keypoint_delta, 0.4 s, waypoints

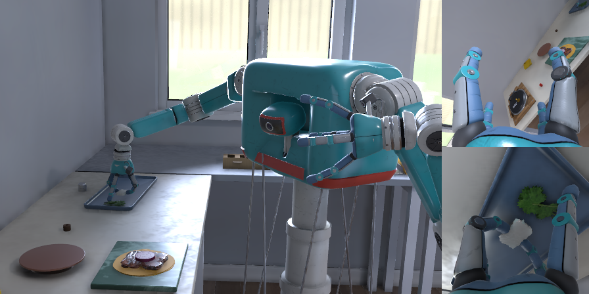R -338 542 1733, -1 100 0, -95 -1 33, 26, tips 0 -20 111, 89 0 115, 0 20 111, -89 0 114. L 164 173 902, -95 15 28, 30 11 95, 126, tips 0 73 123, 73 0 123, 0 -73 123, -73 0 123. Base. Camera 569, 0 21 98, 100 -2 0

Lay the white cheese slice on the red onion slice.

R500481500487500505515500496t500502499i503500497m500497498r500500500 L500500500 B500500500
